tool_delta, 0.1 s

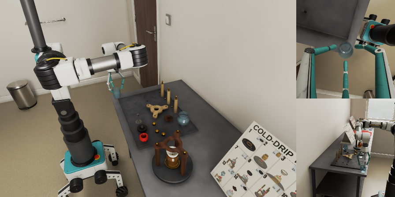R -271 656 1094, 0 100 0, -100 0 -10, 70, tips 0 -41 200, 36 21 200, -36 21 200. Base. Camera 1497, -3 57 82, 100 5 0

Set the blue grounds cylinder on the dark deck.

R500499517500500500501t500500500i500501500m500500500 B500500500
